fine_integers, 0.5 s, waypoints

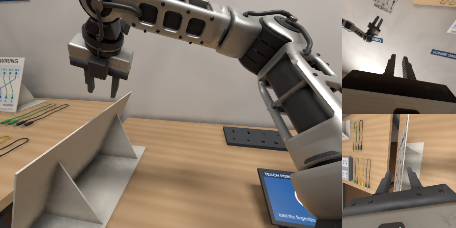R 521 -125 329, 56 4 -83, -41 -86 -32, 43. L 442 390 418, 49 -87 5, 86 49 11, 19. Base. Head -35 25. Camera 116 -53 436, 74 -52 -42, -57 -82 0
52118,-12534,32890,-27341,7445,-8149,4278,44199,39002,41848,8617,13126,-7551,1918,0,0,0,-6108,4369

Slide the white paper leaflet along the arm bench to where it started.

51176,-11407,28879,-24537,11332,-7081,3978,44200,38978,41859,8618,13127,-7548,1918,-1,0,4,-6125,4370
